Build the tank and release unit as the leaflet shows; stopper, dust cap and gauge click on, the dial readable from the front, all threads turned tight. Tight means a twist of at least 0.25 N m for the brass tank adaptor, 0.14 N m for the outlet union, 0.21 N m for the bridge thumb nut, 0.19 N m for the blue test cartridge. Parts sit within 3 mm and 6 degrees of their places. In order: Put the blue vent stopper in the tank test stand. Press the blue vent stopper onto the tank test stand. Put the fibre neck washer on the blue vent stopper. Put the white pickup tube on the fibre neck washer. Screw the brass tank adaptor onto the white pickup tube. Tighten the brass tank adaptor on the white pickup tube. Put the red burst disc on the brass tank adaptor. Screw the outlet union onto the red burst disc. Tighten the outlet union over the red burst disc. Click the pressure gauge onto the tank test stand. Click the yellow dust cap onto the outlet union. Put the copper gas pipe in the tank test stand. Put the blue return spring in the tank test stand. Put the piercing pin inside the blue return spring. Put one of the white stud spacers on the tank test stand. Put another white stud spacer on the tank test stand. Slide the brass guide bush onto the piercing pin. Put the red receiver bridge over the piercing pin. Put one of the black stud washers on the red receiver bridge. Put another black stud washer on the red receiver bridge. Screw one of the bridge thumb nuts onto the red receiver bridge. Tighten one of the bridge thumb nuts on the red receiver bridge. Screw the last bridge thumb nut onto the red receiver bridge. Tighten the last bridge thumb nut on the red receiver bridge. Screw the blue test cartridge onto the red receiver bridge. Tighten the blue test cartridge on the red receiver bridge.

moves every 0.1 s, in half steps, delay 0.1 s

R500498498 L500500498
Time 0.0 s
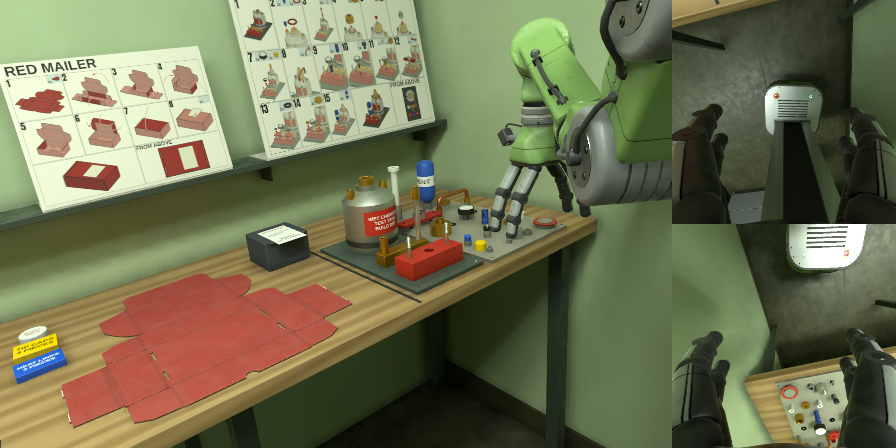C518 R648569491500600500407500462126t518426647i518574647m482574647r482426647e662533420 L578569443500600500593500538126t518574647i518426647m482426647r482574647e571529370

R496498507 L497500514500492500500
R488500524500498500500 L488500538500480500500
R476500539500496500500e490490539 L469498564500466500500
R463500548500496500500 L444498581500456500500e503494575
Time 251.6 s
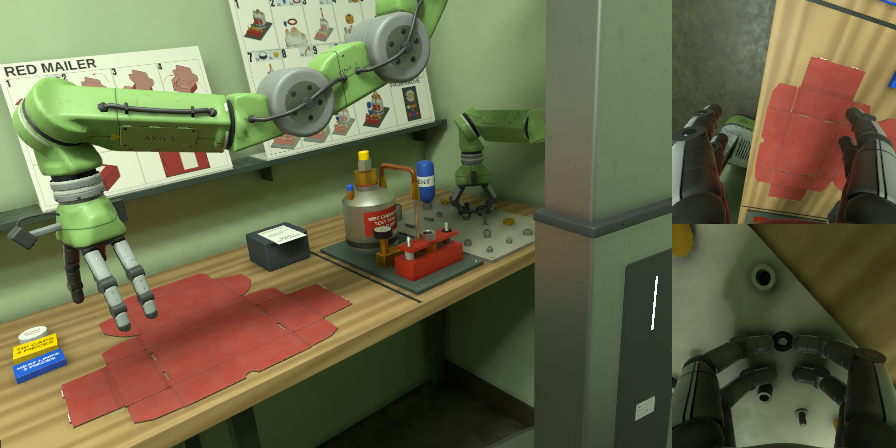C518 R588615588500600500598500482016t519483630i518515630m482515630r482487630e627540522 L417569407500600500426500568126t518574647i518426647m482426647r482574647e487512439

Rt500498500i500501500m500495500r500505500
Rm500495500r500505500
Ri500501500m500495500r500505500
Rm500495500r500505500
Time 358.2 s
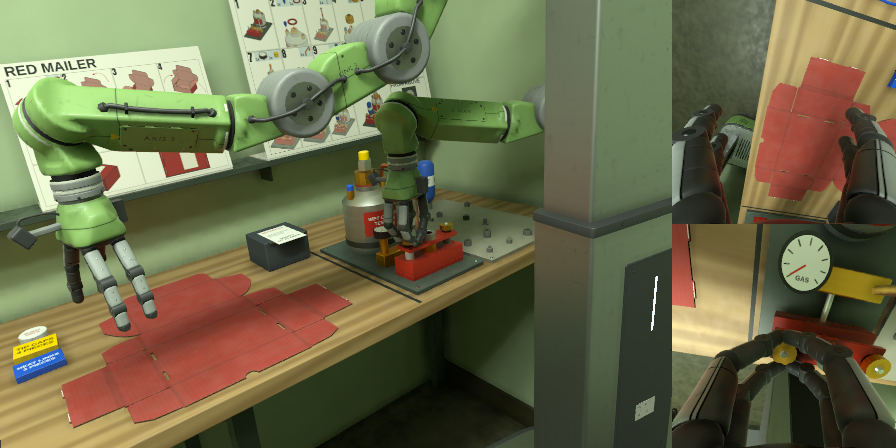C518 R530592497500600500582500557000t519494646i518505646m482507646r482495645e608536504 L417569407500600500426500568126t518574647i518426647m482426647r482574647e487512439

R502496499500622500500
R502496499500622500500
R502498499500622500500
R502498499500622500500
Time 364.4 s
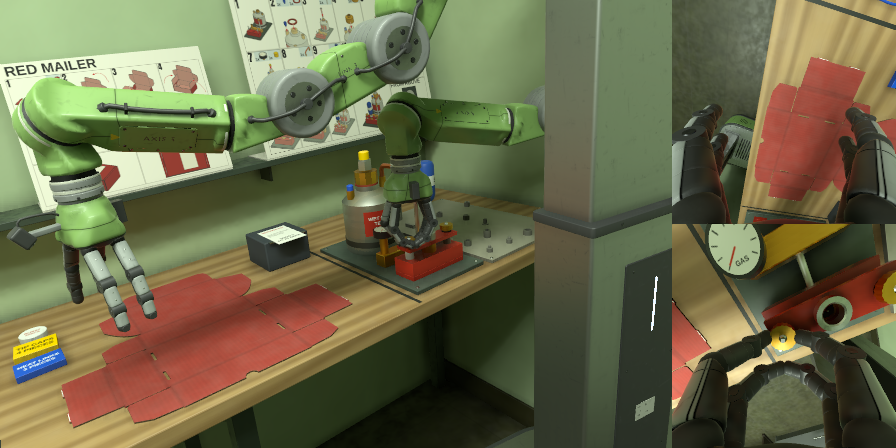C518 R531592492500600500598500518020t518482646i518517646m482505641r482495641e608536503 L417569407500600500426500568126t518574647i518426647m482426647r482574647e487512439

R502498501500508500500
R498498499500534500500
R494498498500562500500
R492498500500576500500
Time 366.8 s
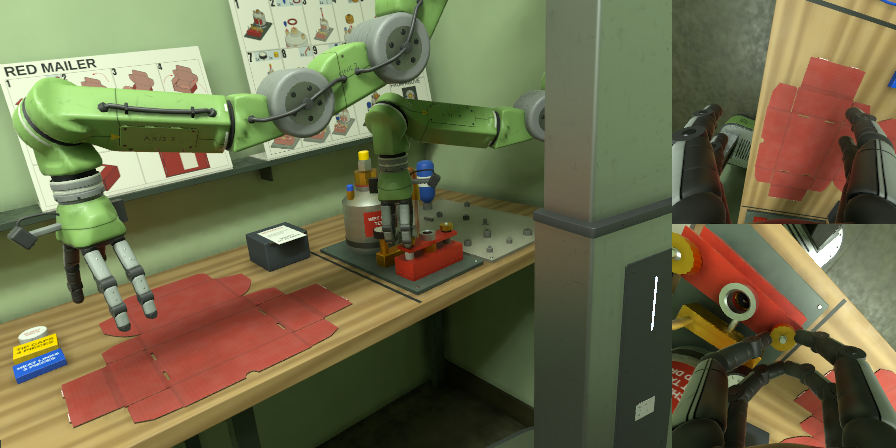C518 R526592498499600500475500403020t517482646i518517646m482505641r482495641e603538504 L417569407500600500426500568126t518574647i518426647m482426647r482574647e487512439

R504498501500518500500i498454469
R504498501500520500500i498454469
R504498501500520500500i498454469
R504498501500518500500i498454469
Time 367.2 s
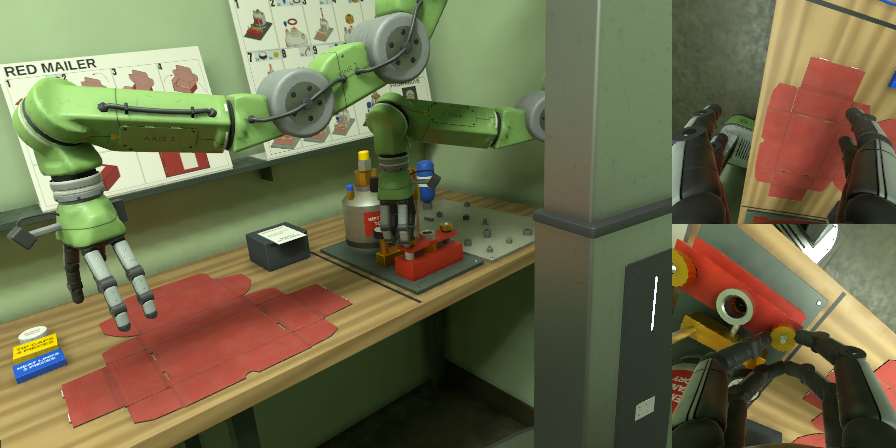C518 R526592498500600500465500406020t517481646i518518646m482505641r482495641e603538504 L417569407500600500426500568126t518574647i518426647m482426647r482574647e487512439

R504498501500518500500i498454469
R504498501500520500500i498454469
R504498501500526500500i498454469
R500498506499536502500t499535480i498454469
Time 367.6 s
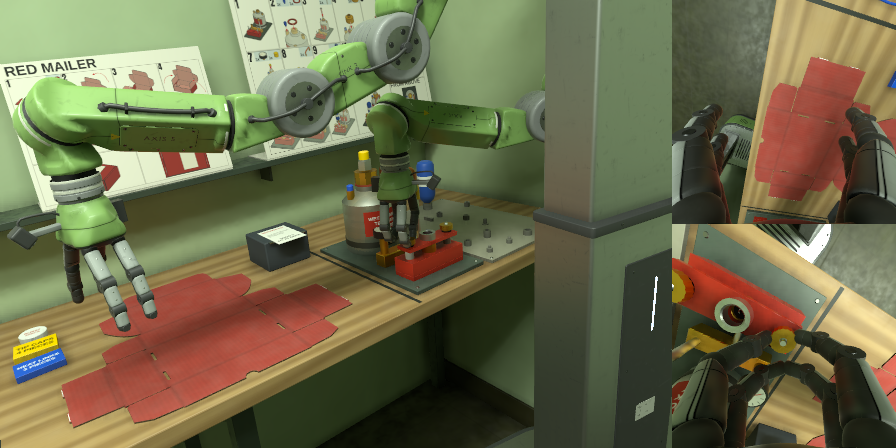C518 R527592498500600500454500411019t519482646i518517646m482505641r482495641e604539504 L417569407500600500426500568126t518574647i518426647m482426647r482574647e487512439

R500498508499546502500i498455469
R500498508500550500500i498455470
R499500502500496500500t501535480i498455470
hold
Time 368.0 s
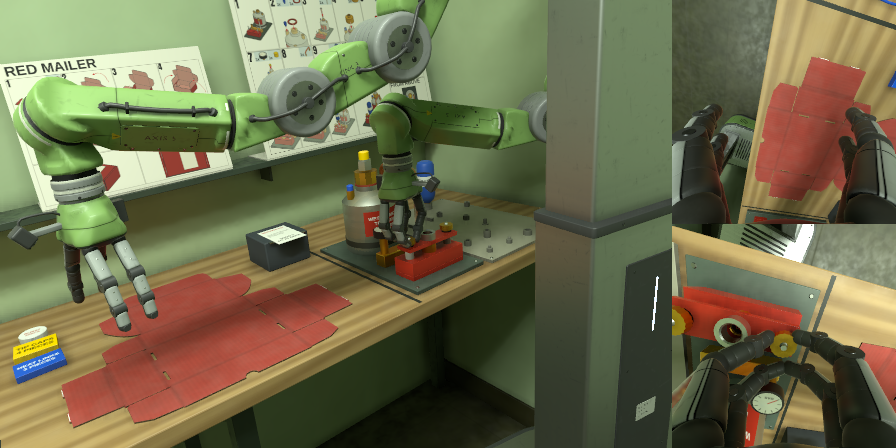C518 R529593498501600499431500428014t519485645i518515645m482505641r482495641e605539504 L418569406500600500426500568126t518574647i518426647m482426647r482574647e487512439

Rt499531481
Rt498524485i500463473m500466476r500534476
Rt498519488i500465475
Rt498519488
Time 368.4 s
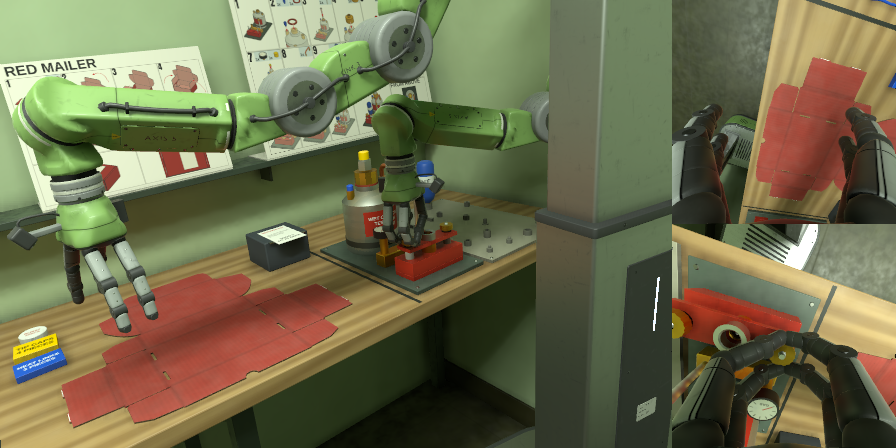C518 R530593496501600499440500420000t520500639i518506642m482503641r482496641e605539504 L418569406500600500426500567126t518574647i518426647m482426647r482574647e487512439

R498500506500500500500t498515491i500465475m500468477r500533477
hold
Rr500534476
Ri500463473m500468477
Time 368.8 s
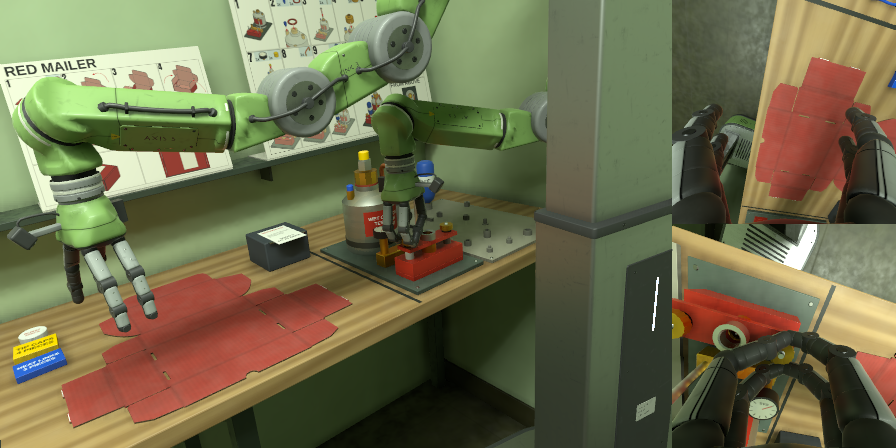C518 R530593496502600498440500420000t520501639i518507644m482503641r482496642e605539504 L417569407500600500426500568126t518574647i518426647m482426647r482574647e487512439

R502500501500500500500i500463472r500534475
Rm500467476
Rm500467476r500534474
R501500502t499515490i500463471m500469476
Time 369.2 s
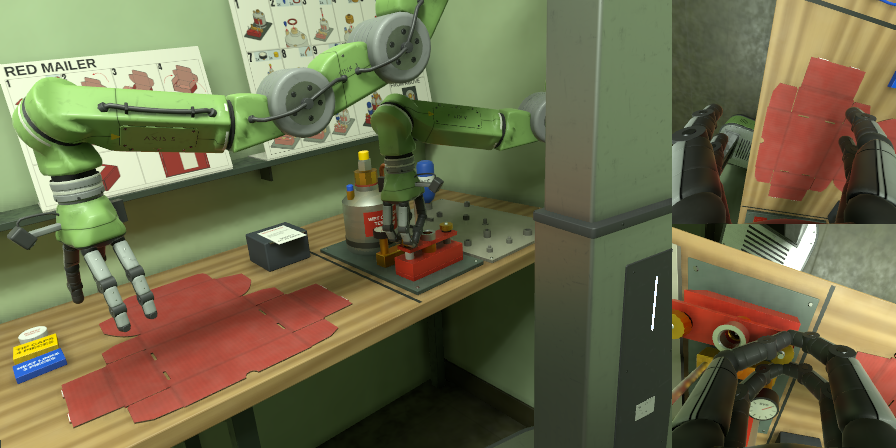C518 R530593496502600498440500420000t519501639i518508645m482502641r482496643e605539504 L417569407500600500426500568126t518574647i518426647m482426647r482574647e487512439

Rt499514490r500533474
R502498501500500500500t499513490i500464472m500470476r500532474
Ri500465472m500471476
Rt499512490r500532473
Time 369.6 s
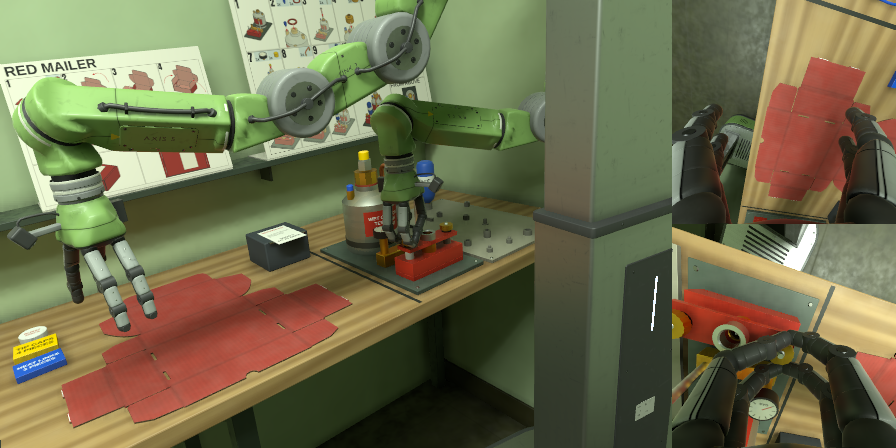C518 R530593496502600498440500420000t519501638i518507644m482502641r482496642e605539504 L417569407500600500426500568126t518574647i518426647m482426647r482574647e487512439

Rt499511490i500467473m500473477r500530475
R501498502t499510491i500469475m500475478r500528476
R495496511501498502500t499498499i500484489m500489491r500513490
R488494519503496505500t499479506i500511503m500514503r500487502
R488494519t499469508i500526507m500529507r500472506
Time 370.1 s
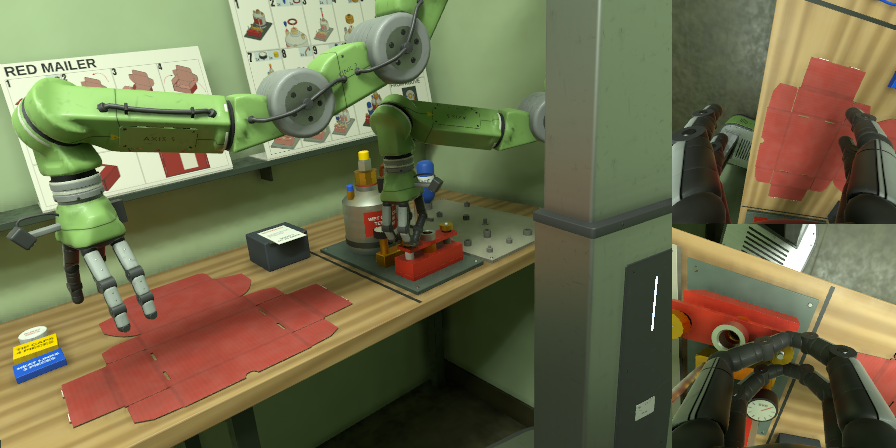C518 R529593496502600498440499420000t520498636i518506642m482504639r482494640e605539504 L417569406500600500426500568126t518574647i518426647m482426647r482574647e487512439

Rt499466508i500530507m500529507r500472506
Rt499467510i500519504m500518504r500481504
R496504513500496500500t499483505i500505500m500505501r500495501
R501502504t499498503i500498499m500499500r500501500
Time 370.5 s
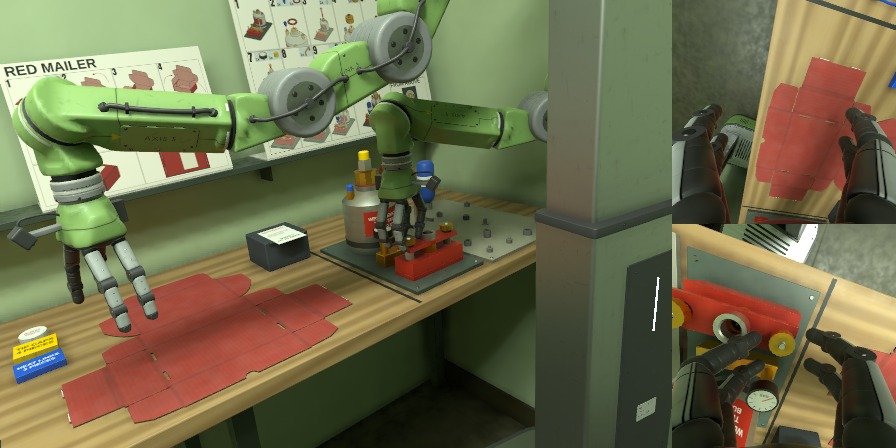C518 R527592499500600499441499419049t519468645i518532649m482531647r482468647e604539504 L417569407500600500426500568126t518574647i518426647m482426647r482574647e487512439

Rt500501502i500496499m500497500r500503500
R507498496500498500500t500504502i500497499r500503500
Rt500505501i500497499m500498500r500503500
R502498499500498500500t500505500m500498500
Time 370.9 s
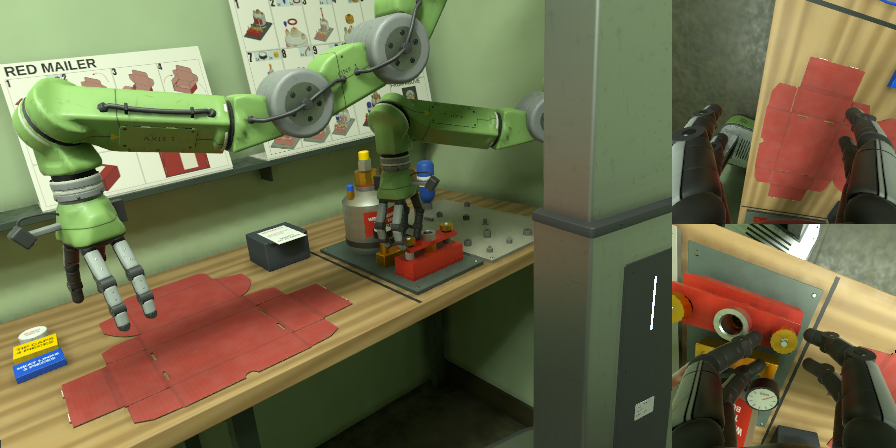C518 R528592499500600499442500418042t518471648i518528648m482529647r482471647e604539504 L417569407500600500426500568126t518574647i518426647m482426647r482574647e487512439

Rt500503499r500502500
R500500500500498500500i500499500
R502500501m500499500
Ri500499499m500499500r500501500
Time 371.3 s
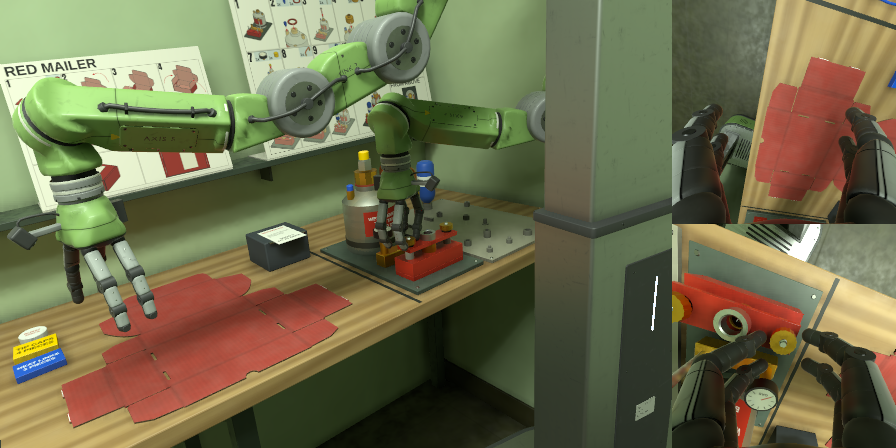C518 R528593499500600499443500418037t518474647i518527647m482527646r482473647e604539504 L417569407500600500426500568126t518574647i518426647m482426647r482574647e487512439

R504498501499498502500
Ri500499499m500499500r500501500
R502498499i500499500m500499500r500501500
hold
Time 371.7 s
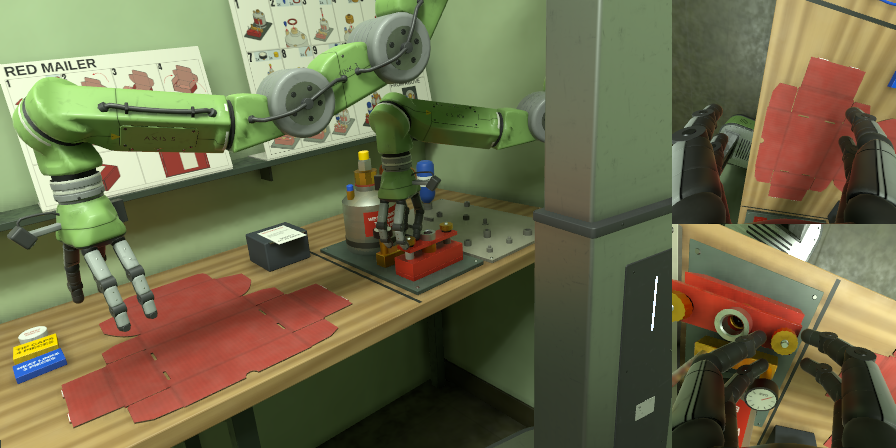C518 R528592499500600499444499417036t518474647i518526646m482526646r482474647e605539504 L417569407500600500426500568126t518574647i518426647m482426647r482574647e487512439

hold
R494498498502472499500
R490498497502444499500
R492498493502430501500
R496500491500434500500
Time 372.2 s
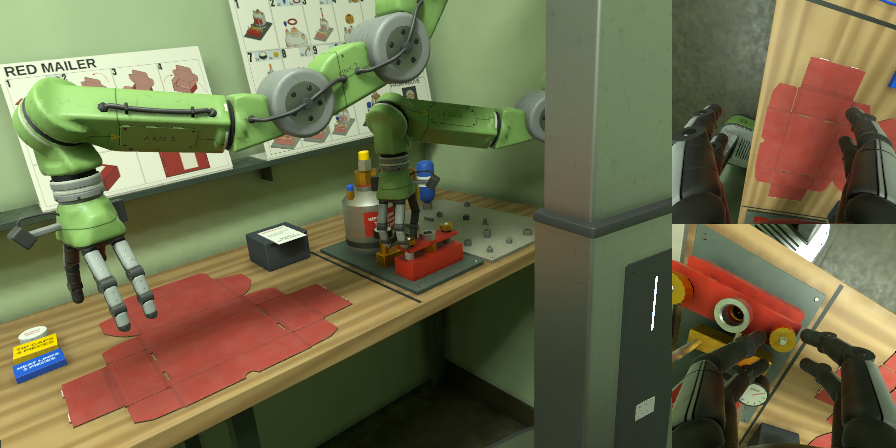C518 R526592498501600500466500406036t518474647i518525647m482526646r482474647e603538504 L417569407500600500426500568126t518574647i518426647m482426647r482574647e487512439

R502500494500458500500
R502498499500484500500
hold
hold
